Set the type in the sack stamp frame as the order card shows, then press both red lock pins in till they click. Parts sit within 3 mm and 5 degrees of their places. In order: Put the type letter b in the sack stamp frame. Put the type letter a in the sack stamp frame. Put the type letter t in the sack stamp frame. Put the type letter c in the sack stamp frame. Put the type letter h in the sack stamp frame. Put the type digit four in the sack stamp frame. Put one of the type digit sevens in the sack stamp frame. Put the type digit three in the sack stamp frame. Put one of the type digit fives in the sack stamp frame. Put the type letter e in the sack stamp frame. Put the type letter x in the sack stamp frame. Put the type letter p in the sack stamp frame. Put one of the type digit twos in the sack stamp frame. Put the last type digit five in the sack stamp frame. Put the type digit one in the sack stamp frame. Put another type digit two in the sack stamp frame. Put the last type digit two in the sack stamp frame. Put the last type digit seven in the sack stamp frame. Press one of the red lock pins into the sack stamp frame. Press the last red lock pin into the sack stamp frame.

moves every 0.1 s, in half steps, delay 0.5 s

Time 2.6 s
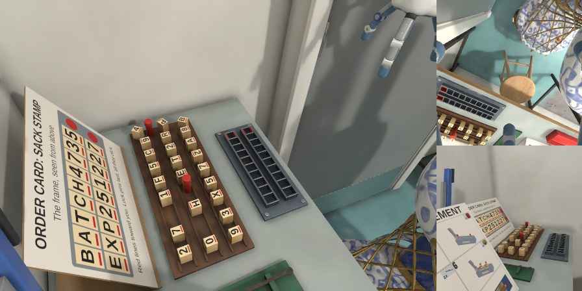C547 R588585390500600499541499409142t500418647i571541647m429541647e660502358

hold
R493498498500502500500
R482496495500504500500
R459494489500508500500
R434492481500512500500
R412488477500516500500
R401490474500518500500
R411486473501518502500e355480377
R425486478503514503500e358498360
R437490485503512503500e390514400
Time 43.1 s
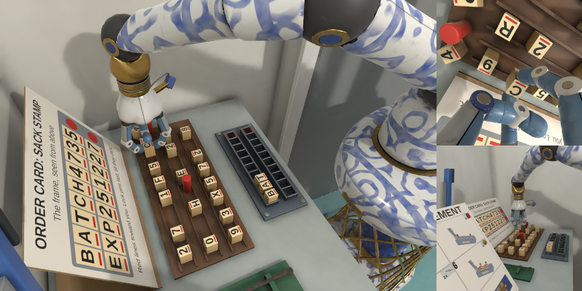C547 R459628367500600500537500407029t500529602i518509647m484509647e530539339

R604498479502500499500
R604500479
R604502477
R602506477
R600510478e573462506
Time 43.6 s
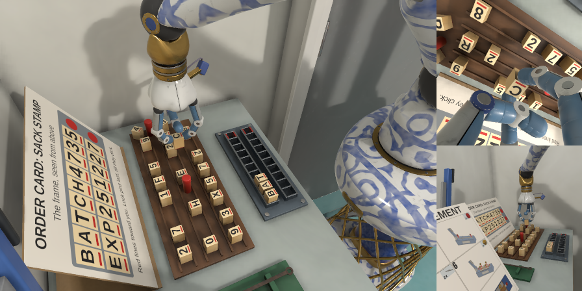C547 R479618363498600500538501407029t500529602i518509646m484509647e545522332

R591518483502500499500e560472506
R575526485e541482505
R547528491e515494500
R521524494
R506516498
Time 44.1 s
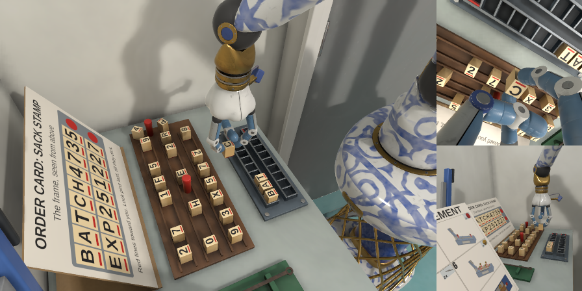C547 R505619357497600501538502407029t500529602i518509646m484509647e565508332

hold
hold
hold
R500510500
R498520501498500499500
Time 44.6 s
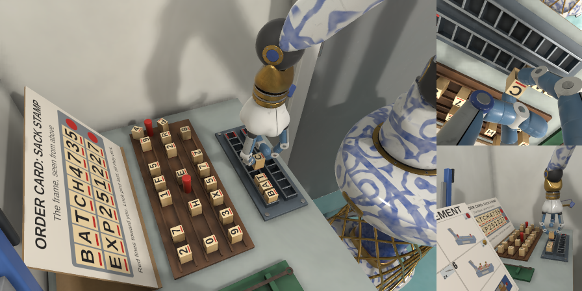C547 R519625355497600502538503407029t500529602i518509647m484509647e574504333

R498524499
R498522501
R500518500
R500514500
R500514500
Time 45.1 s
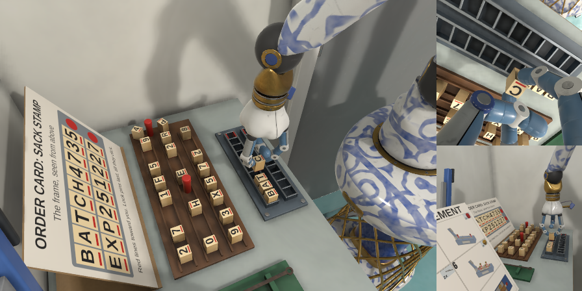C547 R519627355498600502538502407029t500529602i518509647m484509647e573504332

R500514500
R500514500
R500512500
hold
hold
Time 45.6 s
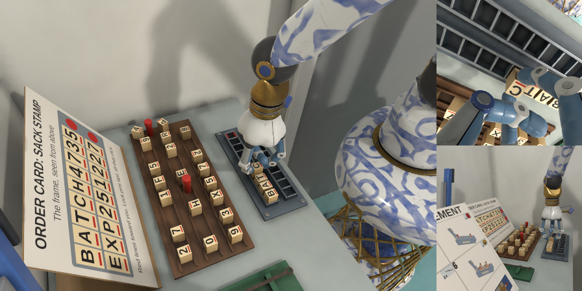C547 R519632355498600501538501407029t500529602i518509646m484509647e568507332

hold
Ri504502500m494504500
Ri507504500m492505499
Ri509505500
Ri505503500
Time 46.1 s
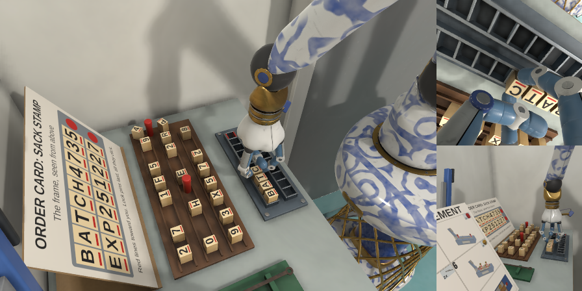C547 R519634355498600501538501407029t500529602i518509646m484509647e565508331

Ri499500500m500500501
Rm502499501
Ri497499500
Ri498499500
hold
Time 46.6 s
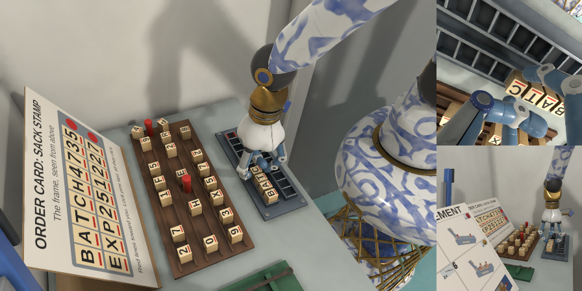C547 R519634355498600501538501407039t500529602i524513646m477513646e565508331

hold
R500488500
R499474498500504500500
R494458493500524500500e532492487
R484450486500546500500e532498474
R475460478500568500500e518510460
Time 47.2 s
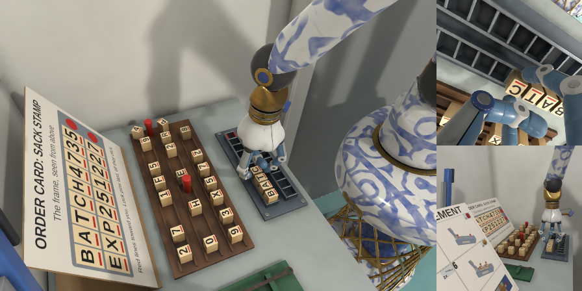C547 R519634355498600501538501407036t500529602i522512646m478513647e565508331

R470474475500582500500e502522449
R468486474498588499500e492532444
R470490473498588499500e489536445
R470494473498588501500e489538447
R470494473498588501500e488540449
